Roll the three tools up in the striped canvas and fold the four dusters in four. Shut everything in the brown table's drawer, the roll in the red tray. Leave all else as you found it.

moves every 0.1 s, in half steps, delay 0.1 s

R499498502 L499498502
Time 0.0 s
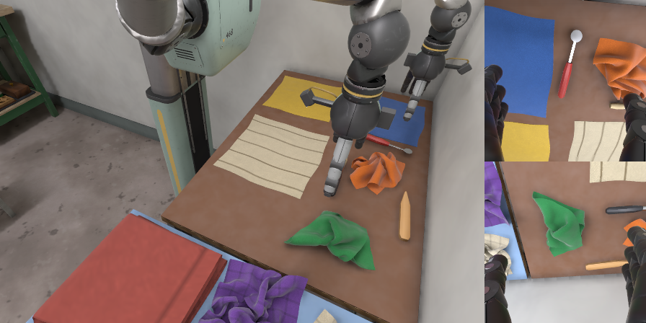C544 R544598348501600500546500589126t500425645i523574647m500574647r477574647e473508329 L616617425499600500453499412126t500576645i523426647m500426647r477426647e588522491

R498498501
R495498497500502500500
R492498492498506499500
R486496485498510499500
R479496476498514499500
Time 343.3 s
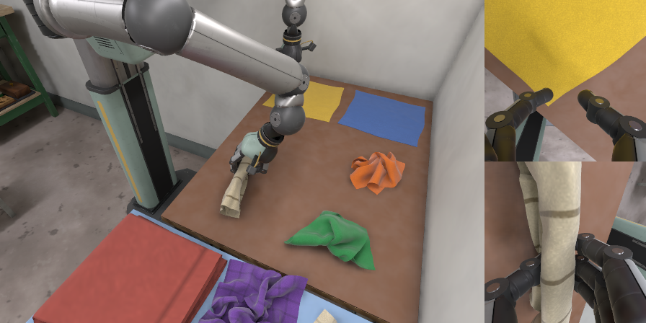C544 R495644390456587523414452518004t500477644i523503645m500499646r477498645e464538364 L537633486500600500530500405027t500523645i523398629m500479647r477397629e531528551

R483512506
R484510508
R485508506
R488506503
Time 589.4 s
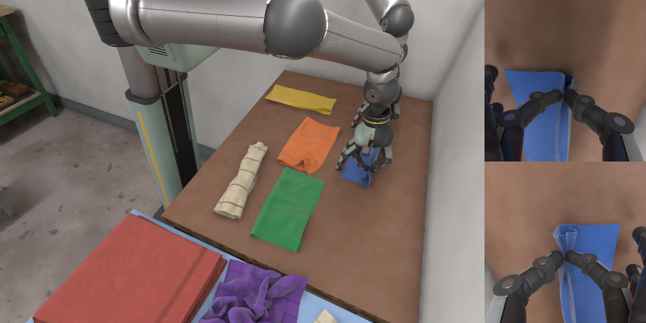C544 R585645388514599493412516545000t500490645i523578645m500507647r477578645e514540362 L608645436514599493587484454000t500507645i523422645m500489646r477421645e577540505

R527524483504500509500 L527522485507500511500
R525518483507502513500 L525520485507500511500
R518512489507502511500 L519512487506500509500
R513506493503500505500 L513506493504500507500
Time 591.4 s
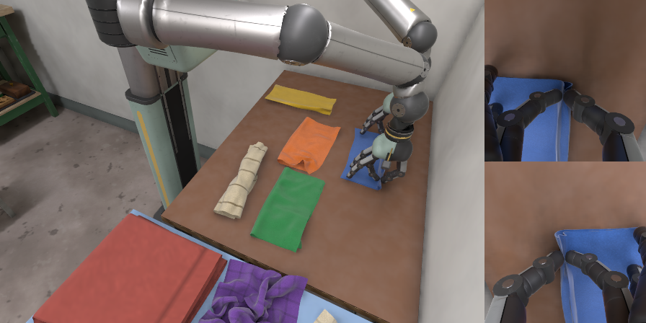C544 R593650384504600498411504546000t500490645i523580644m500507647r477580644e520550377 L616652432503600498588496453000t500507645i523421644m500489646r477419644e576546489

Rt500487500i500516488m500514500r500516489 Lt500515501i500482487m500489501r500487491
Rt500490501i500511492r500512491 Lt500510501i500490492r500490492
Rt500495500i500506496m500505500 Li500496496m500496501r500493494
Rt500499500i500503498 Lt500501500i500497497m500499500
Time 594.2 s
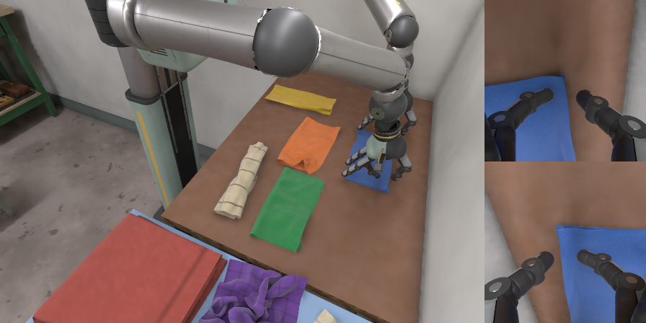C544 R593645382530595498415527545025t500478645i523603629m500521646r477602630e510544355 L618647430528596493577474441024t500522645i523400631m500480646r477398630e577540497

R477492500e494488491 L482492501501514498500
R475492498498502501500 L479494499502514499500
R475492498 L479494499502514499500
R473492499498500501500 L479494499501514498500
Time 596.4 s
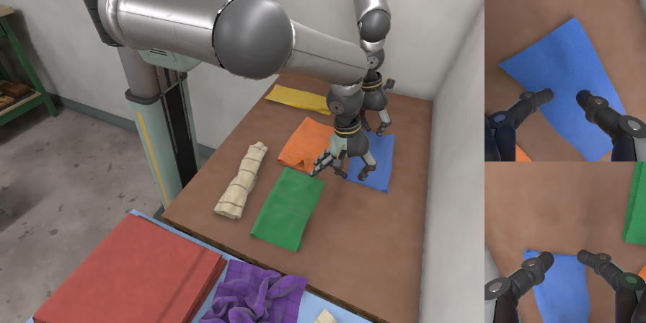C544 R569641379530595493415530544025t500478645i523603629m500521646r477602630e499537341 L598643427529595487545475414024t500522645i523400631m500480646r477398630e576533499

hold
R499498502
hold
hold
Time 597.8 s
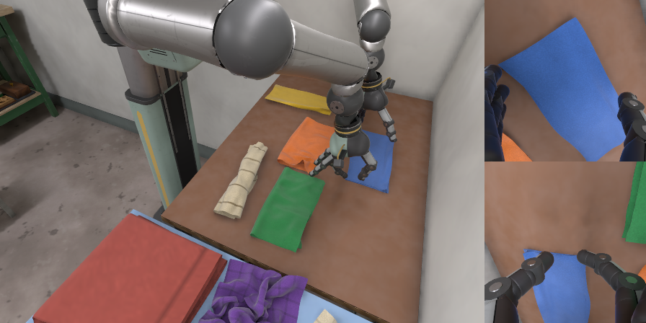C544 R569641379529595493415530544025t500478645i523603629m500521646r477602630e499537341 L598643427529595487545474414126t500571646i523425647m500428647r477425646e576533499

Rm500500501
Rt500492503i500496503m500507503r500497503
Rt500478505i500488509m500524505r500488509
Rt500457503i500479514m500537503r500479514
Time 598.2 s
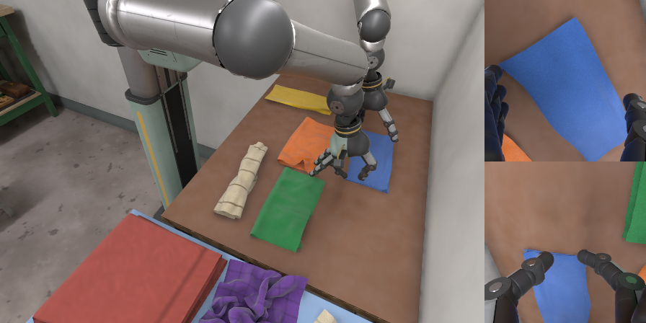C544 R569641379529595493415530544027t500477645i523602630m500522647r477602630e499537341 L598643427529595487545474414126t500576645i523426647m500427647r477426647e576533499

Rt500456499i500476514m500545498r500479513
Rt500463495m500533495r500482509
hold
Rt500488496m500508497
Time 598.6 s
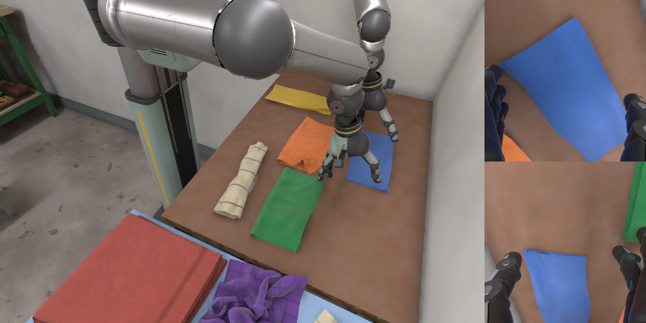C544 R569641379529595493415530544113t500435648i523578645m500566649r477580644e499537341 L598643427529595487545475414126t500576645i523426647m500427647r477426647e576533499

Rm500503499
Rt500500499i500497500m500498500r500497501 L498498501500502500500t500497500i500502500m500502500r500501500
R493496498t500505500i500494500m500494500r500494500 L497498497500504500500t500494500i500505500m500505500r500505500
R488494495501500502500t500508500i500491500m500491500r500491500 L498498494502508501500t500491500i500508500m500508500r500508500
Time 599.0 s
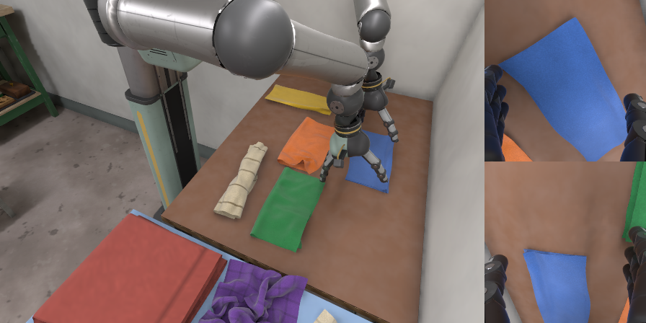C544 R569641379529595493415530544126t500425645i523574647m500573646r477574646e499537341 L598643427529595487544475414126t500575645i523426647m500427647r477426647e576533499

R483492492501500504500t500510500i500490500m500490500r500489500 L498498492504514501500t500490500i500510500m500510500r500510500
R480492493499500504500t500510500i500490500m500490500r500489500 L497498490504516501500t500489500i500511500m500510500r500510500
R478490493499500504500t500509500i500489500m500489500r500489500 L497498488504518501500t500491500i500511500m500511500r500510500
R477490491499502504500t500507500i500489500m500489500r500489500 L497498488504518501500t500493500i500511500m500511500r500510500
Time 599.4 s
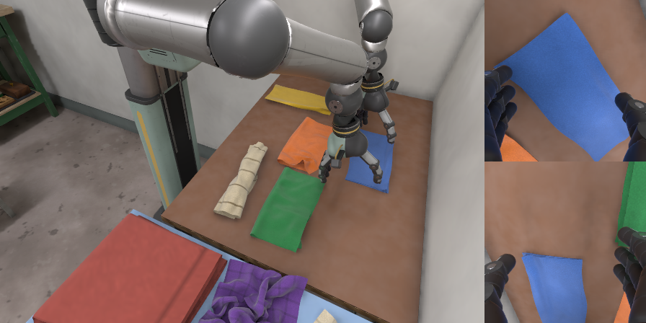C544 R566640377527596493415528544108t500436645i523562647m500561647r477562647e498535340 L598643425527595487536477410109t500564645i523438647m500438647r477438647e576533497

R475490490500502506500t500506500i500489500m500489500r500489500 L495500489507518502500t500494500i500511500m500511500r500510500
R475492492t500506500i500489500m500489500r500489500 L497500488507518502500t500494500i500511500m500511500r500510500e498506486
R475492492501500504500t500507500i500489500m500488500r500488500 L497500488505518503500t500493500i500511500m500511500r500510500e501520489
R475492492500500506500t500508499i500489500m500488500r500488500 L497500490504518501500t500492500i500511500m500511500r500510500e501518489
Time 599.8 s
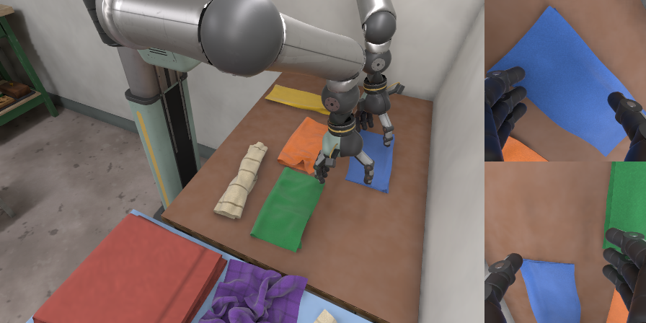C544 R561638375524597492414525545088t500443646i523549647m500548647r477549647e495534338 L598643422523596487523482405088t500557645i523451647m500451647r477449647e576533494

R476490494500500506500t500509499i500490500m500495500r500495500 L496500491504520501500t500491500i500512500m500511500r500511500e498504486
R474492494499500504500t500510500i500495500m500495500r500495500 L497500490504520501500t500491500i500512500m500512500r500511500e497500480
R473492492499502504500t500510500i500496500m500497500r500496500 L497500490506518500500t500490500i500505500m500505500r500511500
R473492492500502506500t500510500 L496502491507518502500t500490500i500505500m500505500r500505500
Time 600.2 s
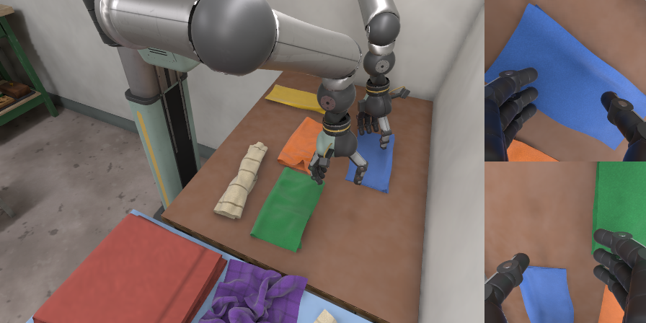C544 R556637373520598492413522544070t500451645i523538647m500539647r477540647e493532336 L598644420520597487509485402067t500549645i523464647m500464647r477461647e576534492

R474492494502500506500t500500499i500497500r500499500 L497502490505518503500t500490500i500504500m500504500r500506500
R474492496502500506500t500506499i500495499m500495499r500495499 L497502490505518503500t500490500
R472492497502500506500t500502500i500499500m500499500r500499500 L497500490505518503500t500499499i500502499m500502499r500502499
R472492495502500506500t500502500m500499500r500499500 L496502491505518505500t500495499i500504499m500504499r500504499
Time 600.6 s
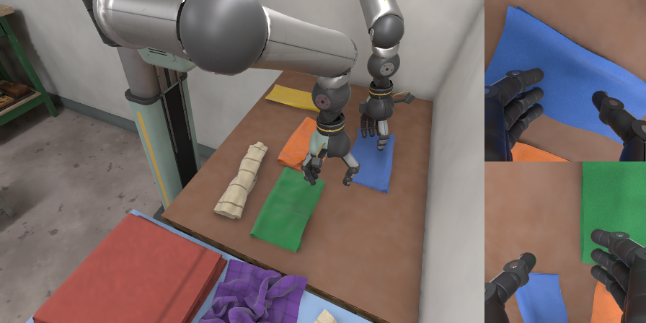C544 R551635372516598492413518545060t500458645i523535647m500536647r477536647e490531334 L597644418517598489496490401052t500538645i523469647m500469647r477469647e575534488

R472492495503500505500t500503500i500502500m500502500r500502500e488488495 L497502490505516505500t500497500i500501500m500501500r500501500
R472492495503500505500r500501500e488490495 L497504490505516505500t500498500r500501500
R470492495504500507500m500501500 L497504490506518507500t500494499i500502500m500502500r500502500
R470494495504500507500 L497506490506518507500t500499500i500499500m500499500r500499500
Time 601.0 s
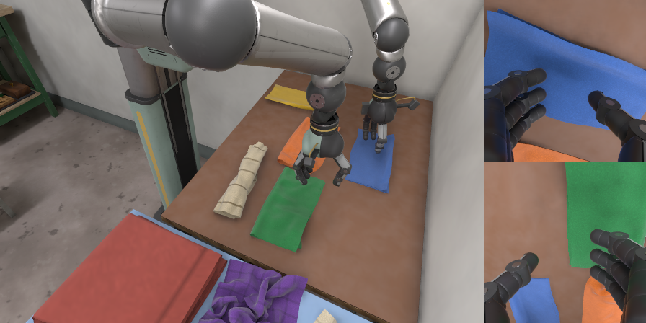C544 R545634370512599494412513545057t500461645i523535647m500536646r477536646e487529332 L597645415512599491483493402046t500535645i523471647m500471647r477471647e574534484

R470494497503500505500 L497506490505518505500t500498500
R470494497502500506500 L498508492505518505500
R470492497502500508500 L498506492505516505500t500499500e493520473
R469494500504500507500 L497508490505516505500e493524475
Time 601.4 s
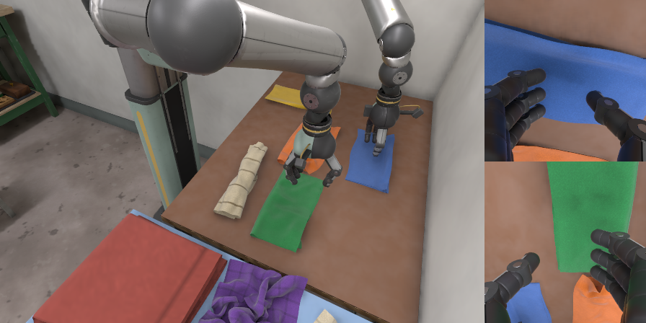C544 R538633369507600497411508546056t500462645i523536647m500536646r477536646e483528330 L597647413506600494470497405045t500533645i523471647m500470647r477470647e572536478

R469494500503500505500 L496510491505518505500e490522470
R467494498503500505500 L496508493507518504500
R473494499502500506500 L497506495505514505500
R482496501501500504500 L497504497503510503500
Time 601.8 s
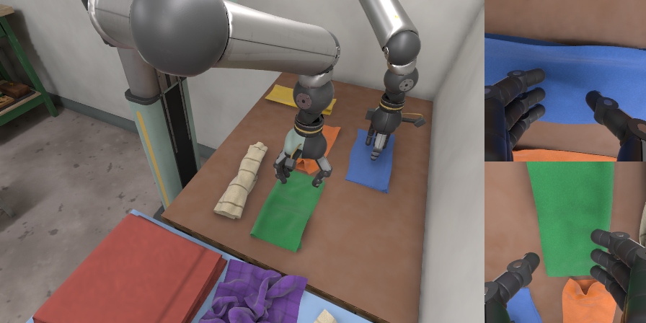C544 R531632369503600499411503546056t500462645i523536647m500536646r477536646e479528327 L596649411502600499457500410044t500532645i523470647m500470647r477470647e571539473

hold
R497498503
hold
hold
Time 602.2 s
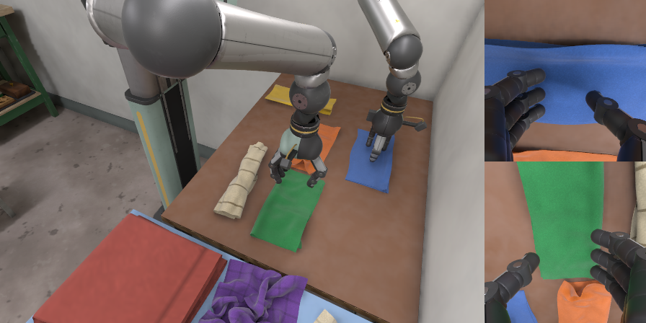C544 R529631368501600500411501546056t500462645i523536647m500536646r477536646e478528327 L596650410500600500453500412044t500532645i523470647m500470647r477470647e570540470

hold
hold
L499500502
L499500504
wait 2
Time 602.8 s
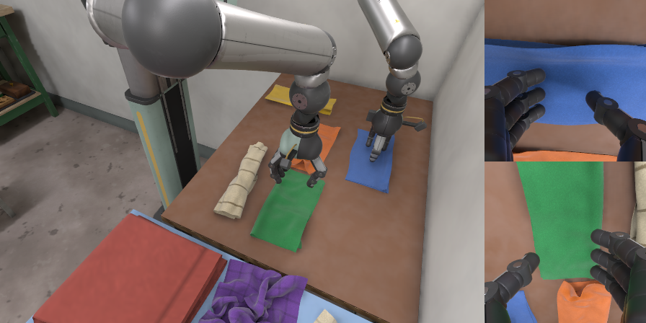C544 R529631368501600500411501546056t500462645i523536647m500536646r477536646e478528327 L596651410500600500453500411044t500532645i523470647m500470647r477470647e570540471

hold
L499500502
L499502502500498500500
L499504502
L497506503500498500500
L497506503498498501500
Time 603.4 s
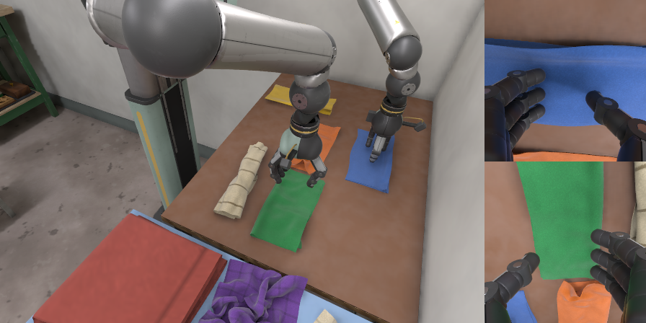C544 R529631368501600500411501546056t500462645i523536647m500536646r477536646e478528327 L596651410500600500454500411044t500532645i523470647m500470647r477470647e570541471

L497504503498498501500
L497502505500498500500
hold
L499498502
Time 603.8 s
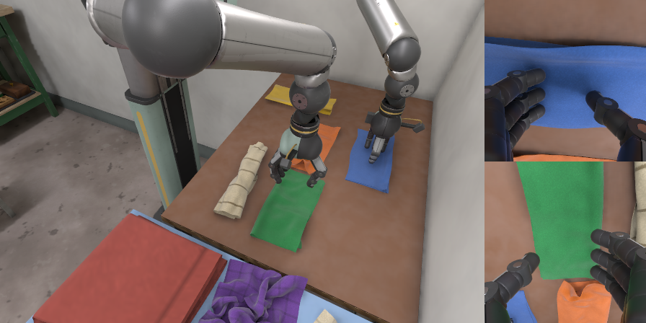C544 R529631369501600500411501546056t500462645i523536647m500536646r477536646e478528327 L596652411500600500456500410044t500532645i523470647m500470647r477470647e570541471

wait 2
L498502501
L498504501
L499506502
L499506502
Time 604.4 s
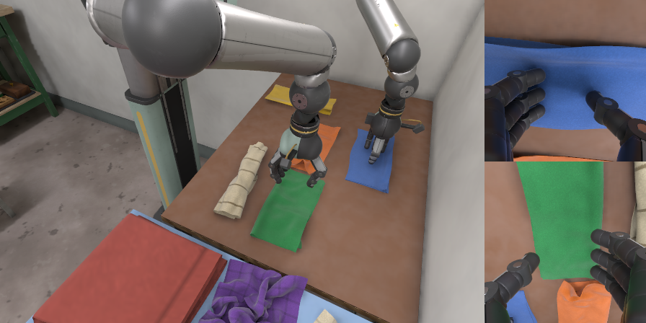C544 R529631368501600500411501546056t500462645i523536647m500536646r477536646e478528327 L596653410500600500456500410044t500532645i523470647m500470647r477470647e570542471

L499506502
L499506502
hold
hold
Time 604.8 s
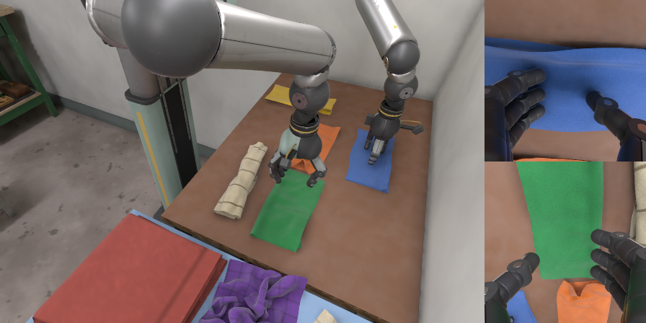C544 R529631369501600500411501546056t500462645i523536647m500536646r477536646e478528327 L596654410500600500456500410044t500532645i523470647m500470647r477470646e570543470

hold
R501498504 Lt500497500i500503500m500503500r500503500
Lt500495500i500505500m500505500r500505500
hold
Li500505500m500505500r500505500
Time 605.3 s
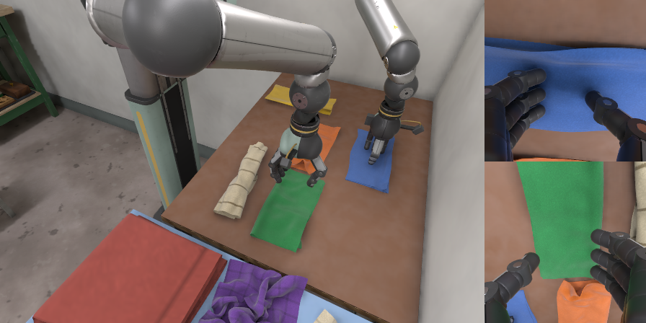C544 R529631369501600500411501546056t500462645i523536647m500536646r477536646e478528327 L596654410500600500456500410042t500531645i523472646m500471647r477471646e570543470

Lt500496500i500505500m500505500r500504500
Lt500496500i500505500m500505500r500504500
Lt500496500i500505500m500505500r500504500
Lt500496500i500505500m500505500r500504500
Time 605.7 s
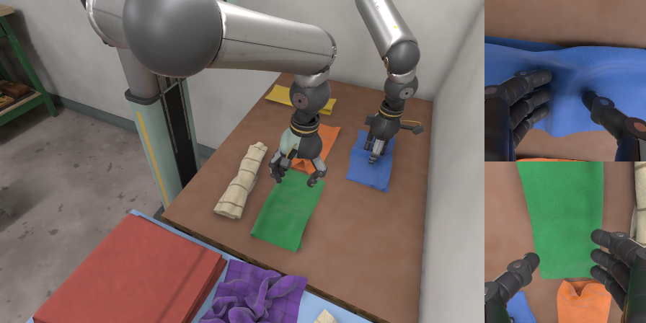C544 R529631369501600500411501546056t500462645i523536647m500536646r477536646e478528327 L596654410500600500456500410033t500527645i523477646m500476646r477475646e570543470

Lt500496500i500505500m500505500r500504500
Lt500496500i500505500m500505500r500504500
Lt500496500i500505500m500505500r500504500
Lt500496500i500505500m500504500
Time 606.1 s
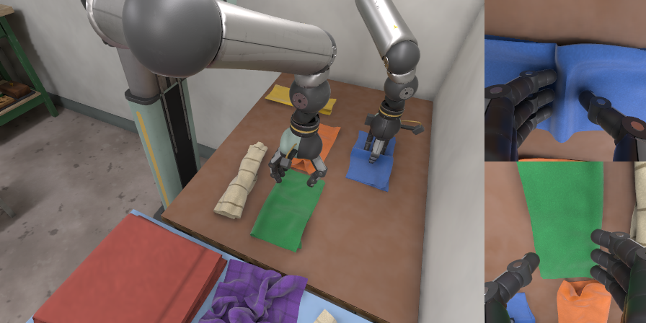C544 R529631369501600500411501546056t500462645i523536647m500536646r477536646e478528327 L596654410500600500456500410025t500524645i523482646m500481646r477480646e570543470

L497504505t500496500i500505500m500504500r500504500
Lt500496500i500505500m500504500
Lt500496500i500505500m500504500r500503500
L499506502t500496500i500505500m500504500r500503500
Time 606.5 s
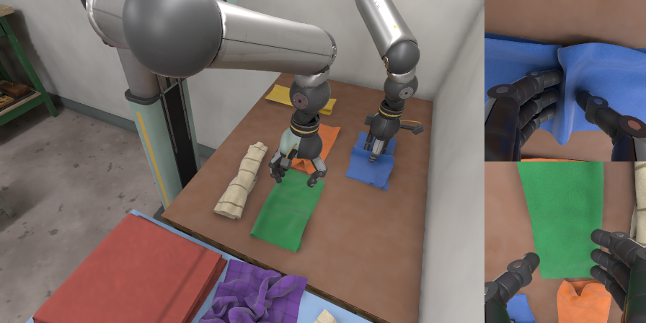C544 R529631369501600500411501546056t500462645i523536647m500536646r477536646e478528327 L596654410500600499456500410017t500520645i523488646m500486646r477484646e570543470

Lt500496500i500505500m500504500r500503500
Lt500496500i500505500m500504500r500503501
Lt500496500i500505500m500505500r500503501
Lt500496500i500505500m500505500r500504500
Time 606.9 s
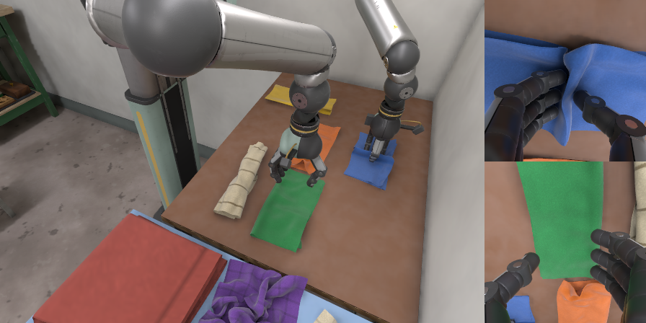C544 R529631369501600500411501546056t500462645i523536647m500536646r477536646e478528327 L596654410500600499456499410011t500518645i523493647m500489647r477487646e570543470

L497506505t500495500i500505500m500505500r500505500
Li500505500m500506500r500505500
L497504503t500495500m500506500r500504500
Lt500495500m500501499r500505500
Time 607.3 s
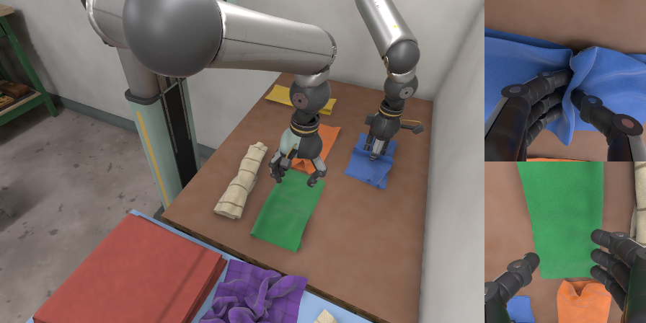C544 R529631369501600500411501546056t500462645i523536647m500536646r477536646e478528327 L596654411500600499456500410005t500515645i523497647m500492647r477491647e570542471

Lt500496500r500505500
Lt500499499r500505500
Lr500506499
Lt500495498i500503499m500503499r500502499
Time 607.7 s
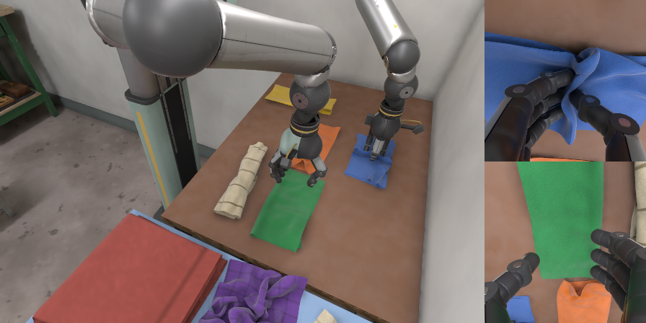C544 R529631369501600500411501546056t500462645i523536647m500536646r477536646e478528327 L596654410500600499456500410005t500513646i523499647m500491647r477494647e570542470

L497506503t500488496i500506498m500506498r500504498
Lt500483493i500508496m500509497r500507497
Lt500482492i500508496m500510496r500508496
Lt500485493
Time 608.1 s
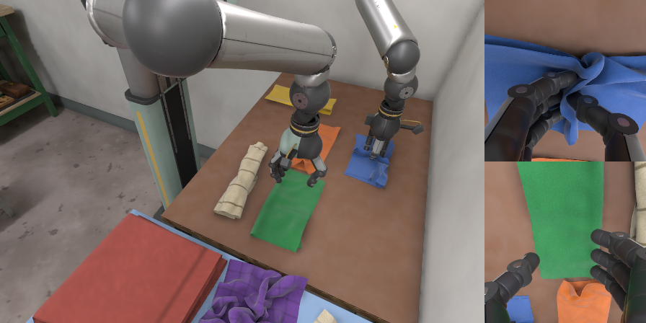C544 R529631369501600500411501546056t500462645i523536647m500536646r477536646e478528327 L596654410500600499456500410001t500510644i523503646m500491647r477498646e570543470

hold
L499506502
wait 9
L497504505
hold
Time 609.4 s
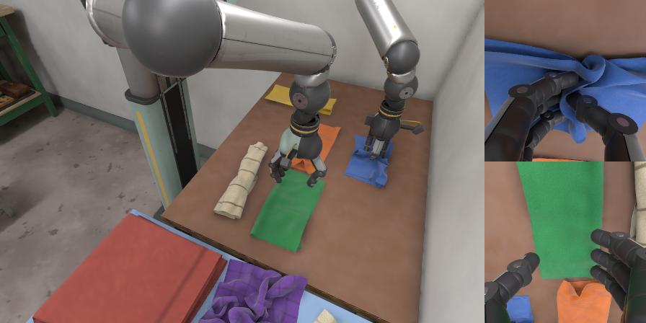C544 R529631369501600500411501546056t500462645i523536647m500536646r477536646e478528327 L596654410500600500456500410001t500510644i523504645m500491647r477500645e570543470

L499506502
hold
hold
hold
hold
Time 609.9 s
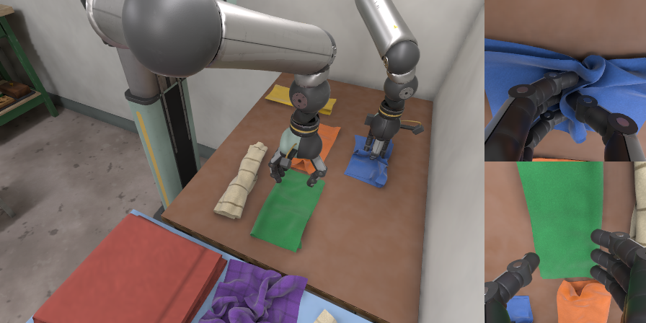C544 R529631369501600500411501546056t500462645i523536647m500536646r477536646e478528327 L596654410500600500456500410001t500510644i523504645m500491647r477500645e570543470

L495498505499500498500
L493490506497500497500
L491480506497500495500
L488470509496498491500
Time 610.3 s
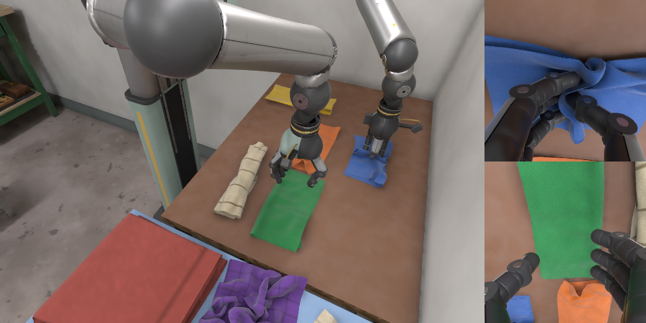C544 R529632369501600500411501546056t500462645i523536647m500536646r477536646e478528327 L595653411502600498456500410001t500509644i523506644m500490647r477500644e570542472

L486466510495498489500
L486468510495500489500
L486470508496500491500
L487474507496500491500
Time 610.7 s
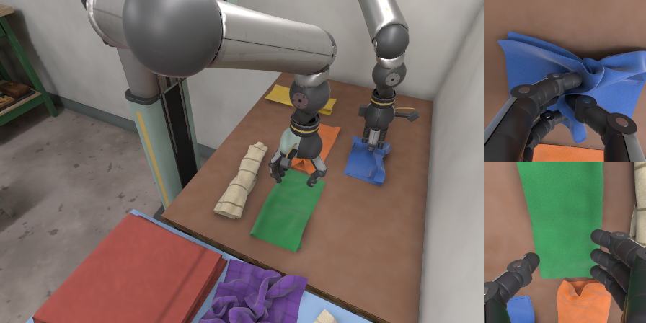C544 R529631369501600500411501546056t500462645i523536647m500536646r477536646e478527327 L593646412510599495456500410001t500509644i523507643m500490647r477500644e572536478

R498500501 L489480507496500493500
L491486506497500495500
L495490503
hold
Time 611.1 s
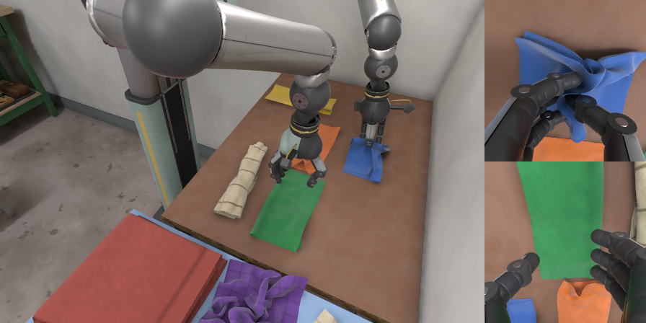C544 R529631369501600500411501546056t500462645i523536647m500536646r477536646e478528327 L591642413515599492456500410001t500508644i523507643m500490647r477500644e573532482

hold
L499500502
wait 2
Li500496500r500495500
hold
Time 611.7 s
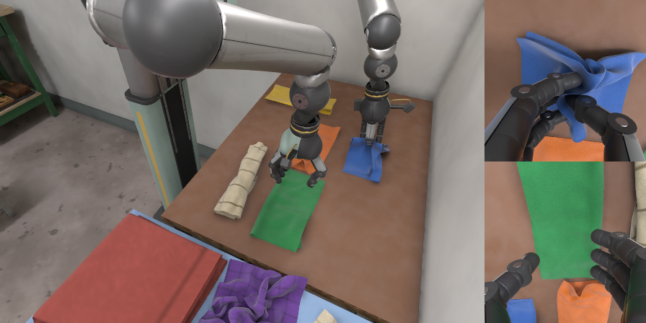C544 R529632369501600500411501546056t500462645i523536647m500536646r477536646e478528327 L591642413515599492456500410001t500508644i523507643m500490647r477500644e573532482

Li500496500
Li500496500r500494501
Li500495501r500493502
Li500495501r500493502
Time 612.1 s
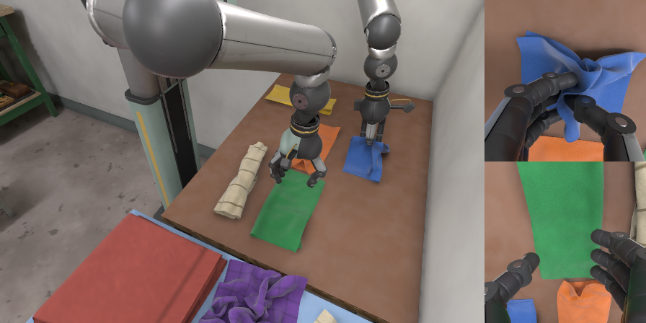C544 R529632369501600500411501546056t500462645i523536647m500536646r477536646e478528327 L591642413515599492456500410000t500507644i523503643m500490647r477493645e573532482

Li500494501r500495501
Li500494502
Li500494501
Li500493502
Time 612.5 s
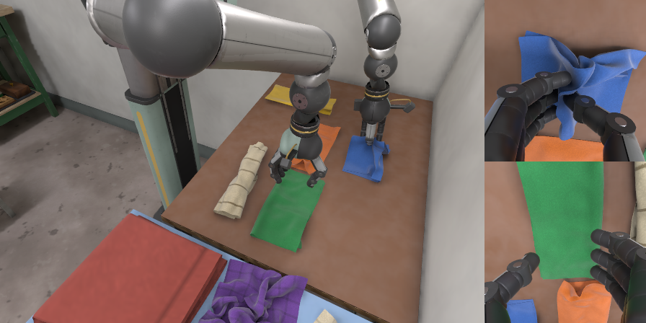C544 R529632369501600500411501546056t500462645i523536647m500536646r477536646e478528327 L591642413515599492456500410000t500507643i523496645m500489648r477488646e573532482

Li500494501
Li500494501
hold
hold
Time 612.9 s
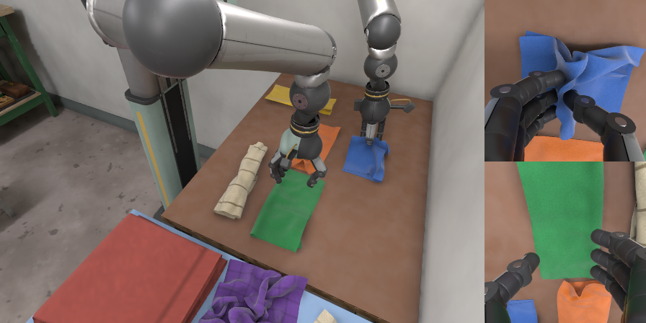C544 R529632369501600500411501546056t500462645i523536647m500536646r477536646e478528327 L591642413515599492456500410000t500507643i523489646m500489648r477487646e573532482

L493490504499500498500
L487478507
L482468511499500496500
L475460515497500497500
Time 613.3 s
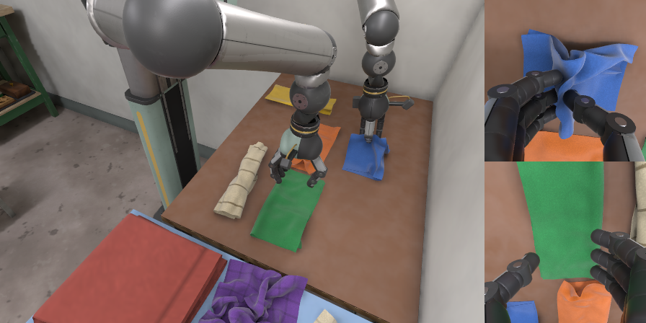C544 R529632369501600500411501546056t500462645i523536647m500536646r477536646e478528327 L590639414516598492456500410000t500507643i523488646m500489648r477487646e573530483

L473456515497500497500
L475460515
L474460513
L473458515
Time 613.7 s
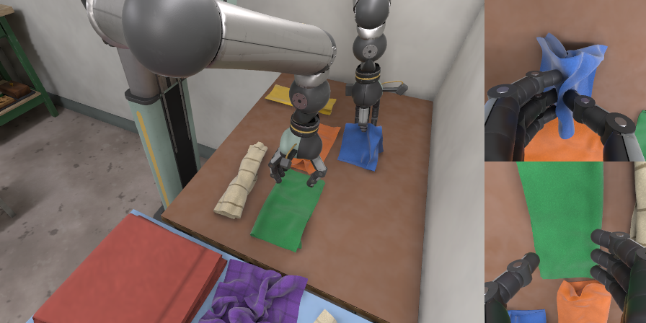C544 R529631369501600500411501546056t500462645i523536647m500536646r477536646e478528327 L584630417519598491456500410000t500507643i523488646m500489648r477487646e573524488

L471458516
R499498502 L473460515
L478468512
L484478510
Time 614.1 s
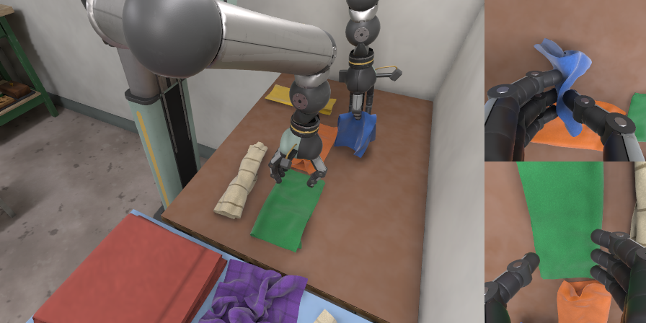C544 R529631369501600500411501546056t500462645i523536647m500536646r477536646e478528327 L578622420519598491456500410000t500506643i523488646m500489648r477487646e572519492

L491488506
hold
L498498501
hold
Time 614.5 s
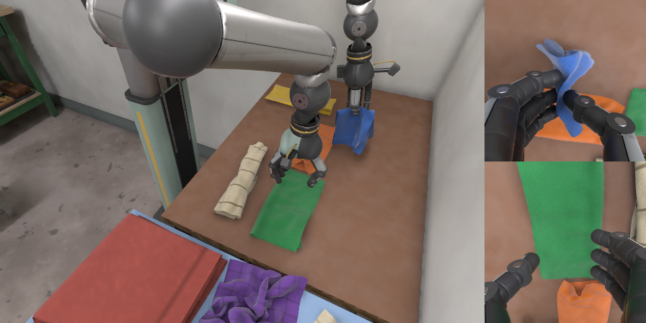C544 R529632369501600500411501546056t500462645i523536647m500536646r477536646e478528327 L577620420518598491456500410000t500506643i523488646m500489648r477487646e572517493

hold
hold
hold
hold
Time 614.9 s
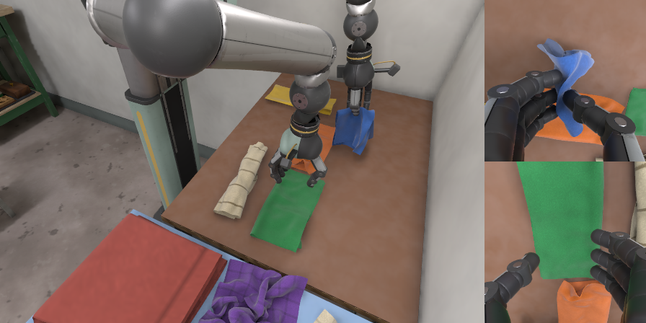C544 R529631369501600500411501546056t500462645i523536647m500536646r477536646e478528327 L577620420518598491456500410000t500506643i523488646m500489648r477487646e572517493

L499498502499500498500
hold
hold
hold
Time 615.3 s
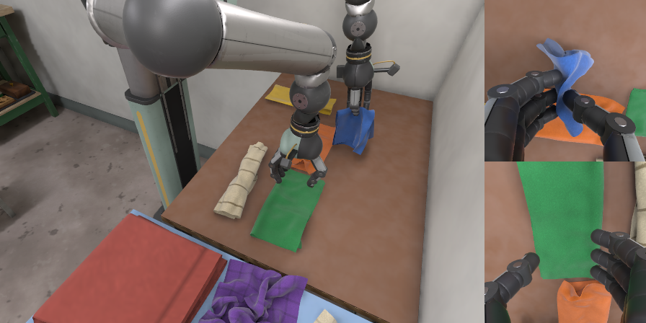C544 R529631369501600500411501546056t500462645i523536647m500536646r477536646e478528327 L577620420519598491456500410000t500506643i523488646m500489648r477487646e572517493

hold
hold
hold
hold
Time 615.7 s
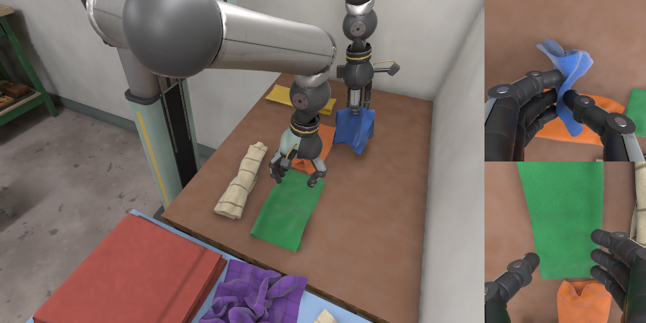C544 R529631369501600500411501546056t500462645i523536647m500536646r477536646e478528327 L577620420519598491456500410000t500506643i523488646m500489648r477487646e572517493

hold
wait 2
L501498504498496501500
L506498507498492501500
L509498510496486501500
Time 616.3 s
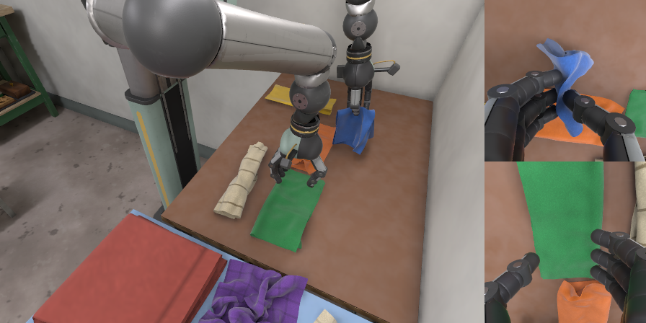C544 R529632369501600500411501546056t500462645i523536647m500536646r477536646e478528327 L577620421519598491458499409000t500506643i523488646m500489648r477487646e572517493

L511496512494482500500
L514496513494482500500
L514498513496482501500
L514498513496480501500
